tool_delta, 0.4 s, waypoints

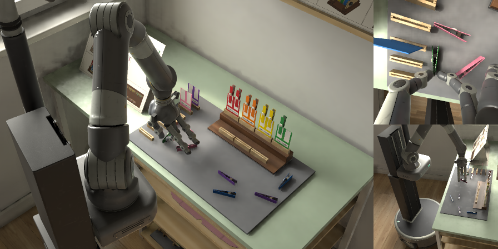R -83 1321 1307, 1 100 -1, 84 -2 -55, 9, tips 0 -18 174, 30 121 160, 0 14 176, -30 123 159. Base. Camera 1361, 0 69 72, 100 0 0

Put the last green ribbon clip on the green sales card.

R499500507500500500507t500498502i500504496m500504502r500502498 B500500500
